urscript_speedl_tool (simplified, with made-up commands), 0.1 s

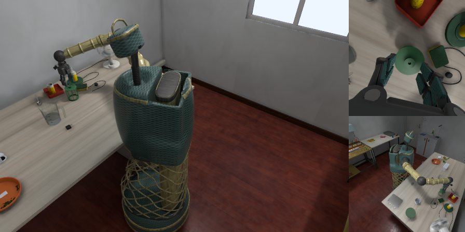R -864 1180 1794, -1 100 0, 47 0 88, 61. Base. Camera 1350, 0 65 76, 100 0 0

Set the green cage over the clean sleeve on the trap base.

speedl(in_tool([0.004, 0.014, 0.039, 0.00, 0.00, 0.00]), a=5)
rq_move(116)
set_base([0.000, 0.000, 0.00])
